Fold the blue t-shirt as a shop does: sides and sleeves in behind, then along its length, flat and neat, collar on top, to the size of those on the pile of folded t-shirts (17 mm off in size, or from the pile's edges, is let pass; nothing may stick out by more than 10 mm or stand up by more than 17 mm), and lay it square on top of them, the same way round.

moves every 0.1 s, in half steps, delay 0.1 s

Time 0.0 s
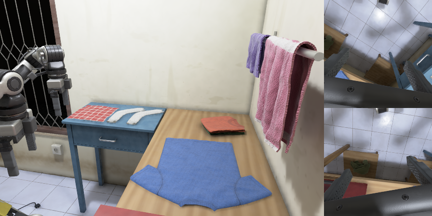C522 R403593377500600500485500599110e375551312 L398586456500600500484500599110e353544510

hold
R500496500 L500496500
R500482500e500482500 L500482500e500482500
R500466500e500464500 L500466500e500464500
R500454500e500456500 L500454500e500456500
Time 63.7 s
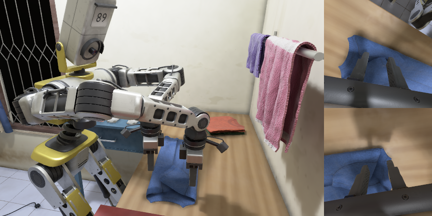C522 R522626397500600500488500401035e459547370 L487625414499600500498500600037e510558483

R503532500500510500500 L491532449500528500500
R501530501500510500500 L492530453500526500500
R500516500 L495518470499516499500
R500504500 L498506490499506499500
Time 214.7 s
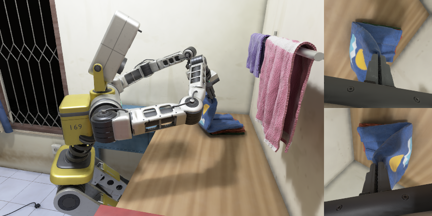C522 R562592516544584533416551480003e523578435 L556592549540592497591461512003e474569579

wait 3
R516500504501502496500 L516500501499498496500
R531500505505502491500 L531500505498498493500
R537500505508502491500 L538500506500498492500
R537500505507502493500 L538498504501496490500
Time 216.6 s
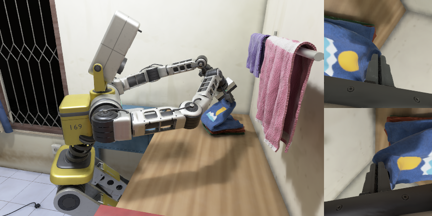C522 R590599520559568543427568493003e522583438 L584599553559581499580443518003e484574569

R526528505503502497500 L527528507501498493500
R523528505 L524528504
R523530505501500499500 L523530505500500497500
R524532504 L521532504500500497500
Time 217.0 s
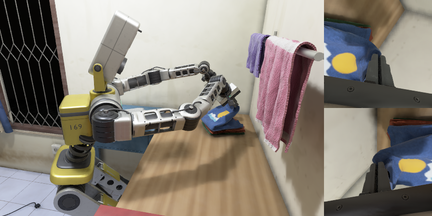C522 R595605521560566544428569495003e522586440 L590605554562579500577440519003e486577566

R521532504 L520534502499498496500
R518534504501502499500 L518534504500498494500
R517536503 L518536504
R514536503 L516534501500500497500
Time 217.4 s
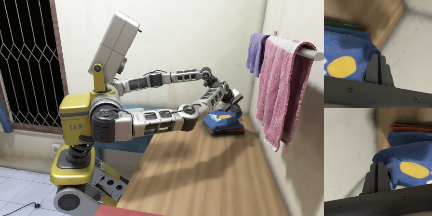C522 R600613522561566544428570496003e520589444 L594613556564577501575437520003e488581564

R508520500 L508522500
R503506500
hold
hold
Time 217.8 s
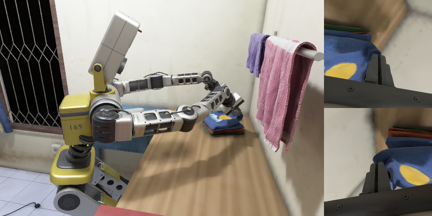C522 R601616522561566544428570496003e520590445 L596617555564577501575437520003e489584562

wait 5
R493488499 L493488499
R486476497 L486476497500500503500
R483472497499500501500 L482470499
R482474496497500503500 L482474496500502503500
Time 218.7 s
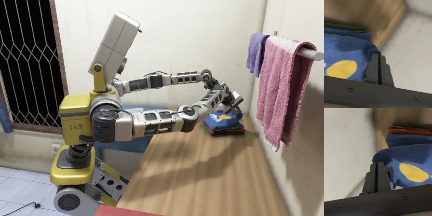C522 R600614522561565544429570496003e520590444 L594614555564577501575437520003e488582564

R480474498 L480476498500502503500
R479476496499500501500 L479474496500500503500
R479478496 L477476495501500504500
R479478496497500503500 L477480495500500506500
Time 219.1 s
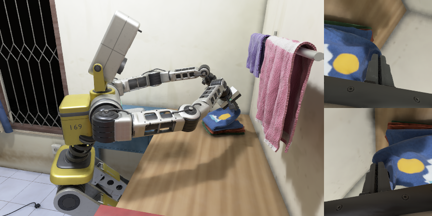C522 R595608521560567543427569495003e521588441 L590609555562578500577439519003e486580567

R477480495496500504500 L476480496499502504500
R473480496496500504500 L476480496500502506500
R472482495496500504500 L473482496500502506500
R472482495496500504500 L472482495499502507500
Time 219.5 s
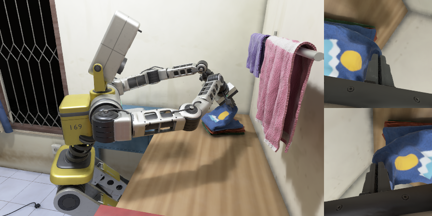C522 R590604520559570541426567493003e522586439 L584604554559581500579442518003e484577570

R469484495497500506500 L469482495500502508500
R467484494496500507500 L467484494502502507500
R467484494494500506500 L467486494500502506500
R469486495496500504500 L469486495500502506500
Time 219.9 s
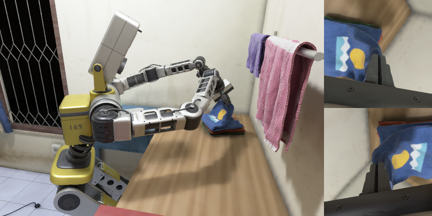C522 R583600519556573539423563491003e523584437 L578600552555584499583446517003e481575572

R482494496497500503500 L482492496
L494498500500500503500
hold
L500500500
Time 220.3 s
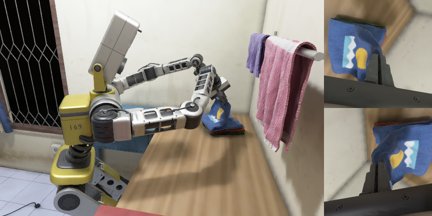C522 R579598518554575537422561490003e523583436 L573598552552585499584449516003e480574574

hold
R499500501
R494498500499500501500 L497498500
R490496499 L491496497500500503500
